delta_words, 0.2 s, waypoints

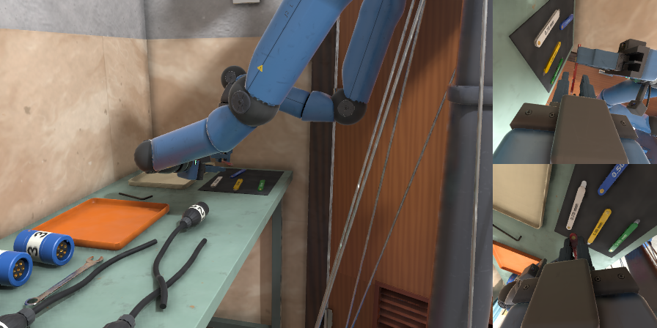R -69 276 1180, -16 97 -18, 92 21 33, 13. L -74 274 1123, 67 24 70, 16 -97 18, 24. Base. Camera 357, 0 24 97, 100 1 0

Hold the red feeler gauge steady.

R near 1 tipaway 0 close 13 L right 12 down 5 away 14 tipaway 1 B500500500
